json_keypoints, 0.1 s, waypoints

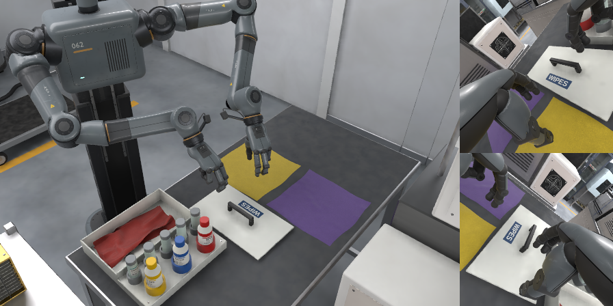R 528 199 108, -1 1 -100, 96 27 0, 69, tips 17 4 124, 27 89 124, 6 90 124, -13 40 67. L 517 361 103, -1 0 -100, -100 8 1, 69, tips 17 -4 123, 27 -90 125, 6 -90 124, -13 -40 66. Base. Camera 1465 -206 1039, -70 35 -63, 45 89 0
{"right": {"points": [529.0, 198.1, 228.1, 485.3, 187.3, 108.3, 570.7, 211.5, 107.9], "thumb": [16.7, 4.1, 123.8], "index": [27.4, 89.2, 124.4], "middle": [5.6, 89.6, 124.4], "ring": [-13.1, 40.0, 67.0]}, "left": {"points": [517.5, 362.0, 223.5, 472.0, 365.1, 103.8, 561.2, 357.9, 103.1], "thumb": [16.6, -3.8, 123.5], "index": [27.5, -89.5, 124.5], "middle": [5.6, -90.0, 124.5], "ring": [-13.1, -40.2, 66.4]}, "base": [0.0, 0.0, 0.000]}

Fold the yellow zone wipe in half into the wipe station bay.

{"right": {"points": [528.9, 197.2, 228.0, 485.4, 186.6, 108.1, 571.1, 211.2, 108.0], "thumb": [16.8, 4.1, 123.8], "index": [27.2, 88.8, 124.3], "middle": [5.6, 88.9, 124.5], "ring": [-13.1, 40.0, 67.1]}, "left": {"points": [516.5, 362.3, 223.3, 471.0, 365.3, 103.7, 560.1, 358.2, 103.0], "thumb": [16.8, -4.2, 123.5], "index": [27.3, -88.6, 124.5], "middle": [5.6, -89.3, 124.5], "ring": [-13.3, -40.3, 65.8]}, "base": [0.0, 0.0, 0.069]}
